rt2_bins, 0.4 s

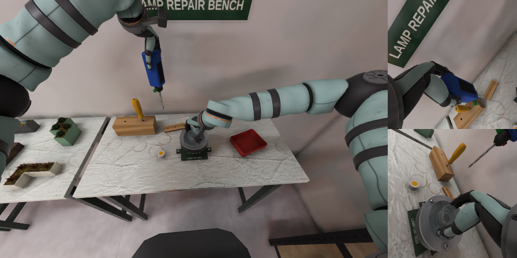R 491 -36 118, 0 0 -100, 84 55 0, 61, tips 13 2 105, 18 76 105, 3 77 105. L 594 80 359, -2 2 -100, -99 14 2, 36, tips 4 -13 103, 18 -59 105, 4 -64 105. Base. Head -4 40. Camera 151 -7 536, 66 -6 -74, -8 -100 1

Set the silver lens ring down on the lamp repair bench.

0 128 128 128 128 128 128 111 128 133 128 128 119 128 128 120 128 128 128 128 128 128 128 190 128 128 128 128 128 128 128 128 128 128 128 128 128 128
